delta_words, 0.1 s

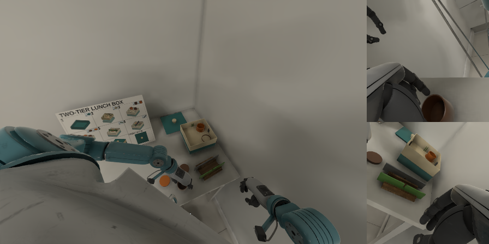R 245 548 106, 0 100 0, -9 0 100, 18, tips 15 30 124, 21 63 125, 4 63 125. L -3 651 171, 1 100 -1, -94 1 35, 39, tips 15 -10 124, 16 -84 126, 6 -44 74. Base. Head 32 48. Camera 1443, 0 75 67, 100 0 0

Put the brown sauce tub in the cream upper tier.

R open 1t500499500i500501500m500500500 L right 0 tipaway 0 close 5t500495500i500505500m500500500 B500500500 E499500
